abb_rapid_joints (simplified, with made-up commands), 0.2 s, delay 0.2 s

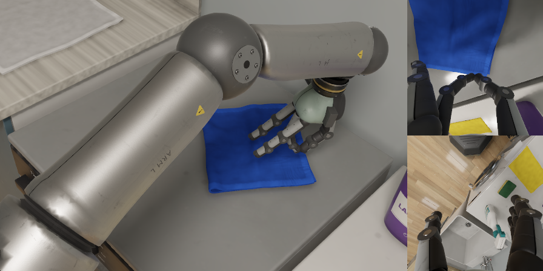R joints 145 -12 -134 60 -77 72 58, 552 21 1183, 0 0 -100, 0 100 0, 126, tips 0 -75 145, 23 74 147, 0 74 147, -23 74 147. L joints -52 135 -7 53 -53 60 -78, 471 706 934, -13 -1 -99, 97 19 -13, 0, tips 0 7 145, 23 -94 136, 0 -7 147, -23 -96 135. Torso joints 656. Camera 258 -8 1656, 2 71 -70, 100 2 5
T_ROB_R: MoveAbsJ [144.6,-12.5,-133.9,60.5,-77.1,72.3,58.3], v10, fine, tool0;
T_ROB_R: g_MoveTo 126.1;
T_ROB_R: Set_thumb [0.0,-75.3,145.1];
T_ROB_R: Set_index [23.0,73.6,146.7];
T_ROB_R: Set_middle [0.0,73.6,146.7];
T_ROB_R: Set_ring [-23.0,73.6,146.7];
T_ROB_L: MoveAbsJ [-52.0,134.9,-6.8,53.0,-53.5,59.6,-77.9], v10, fine, tool0;
T_ROB_L: g_MoveTo 0.0;
T_ROB_L: Set_thumb [0.0,6.8,145.1];
T_ROB_L: Set_index [23.0,-94.0,136.4];
T_ROB_L: Set_middle [0.0,-7.0,147.3];
T_ROB_L: Set_ring [-23.0,-95.6,135.2];
Set_torso [655.7];

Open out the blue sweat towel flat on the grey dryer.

T_ROB_L: MoveAbsJ [-51.2,133.3,-4.6,55.4,-52.5,55.9,-76.8], v60, fine, tool0;
T_ROB_L: g_MoveTo 41.1;
T_ROB_L: Set_thumb [0.0,32.1,144.8];
T_ROB_L: Set_index [23.0,-101.3,129.8];
T_ROB_L: Set_middle [0.0,-31.0,146.9];
T_ROB_L: Set_ring [-23.0,-101.0,130.8];
